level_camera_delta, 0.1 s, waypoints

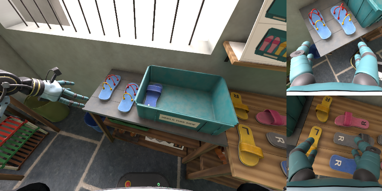R 642 422 112, 13 75 65, 99 -10 -8, 97, tips 18 -56 131, 19 56 131, -19 56 131, -19 -56 131. L -311 382 328, 40 78 48, 73 4 -68, 112, tips 19 66 131, 19 -66 131, -19 -66 131, -19 66 131. Base. Head 0 50. Camera 596, 0 77 64, 100 0 0

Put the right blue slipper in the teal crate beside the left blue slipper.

R567528428498508501501t500499500i500500500m500500499r500500500 L500500500500500500500t500500500r500500500 B500500500 E504498
